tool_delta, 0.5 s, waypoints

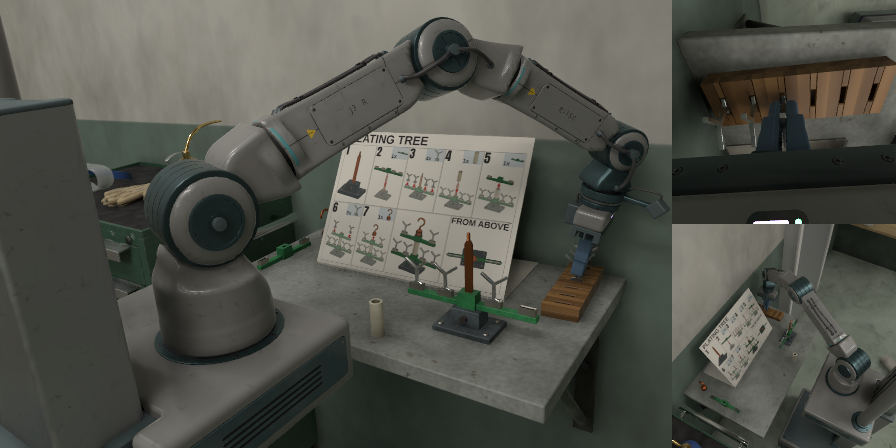R 395 428 935, -18 98 11, -57 -1 -82, 4. Base. Camera 477, -3 32 95, 100 8 0

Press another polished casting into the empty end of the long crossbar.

R474637447501499503496 B500500500
